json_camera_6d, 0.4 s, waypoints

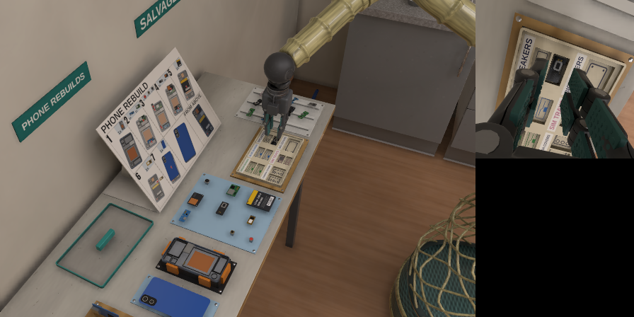R 118 -96 1497, 1 68 73, 93 26 -26, 27. Base. Camera 1904, 0 -71 -70
{"arm": {"position": [0.118, -0.096, 1.497], "rotation": [0.368, -0.681, 0.633, 0.930, 0.264, -0.256], "gripper": 0.027}, "base": [0.000, 0.000, 0.000]}

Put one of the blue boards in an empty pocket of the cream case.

{"arm": {"position": [0.096, -0.165, 1.577], "rotation": [0.321, -0.733, 0.600, 0.947, 0.230, -0.225], "gripper": 0.027}, "base": [0.000, 0.000, 0.000]}
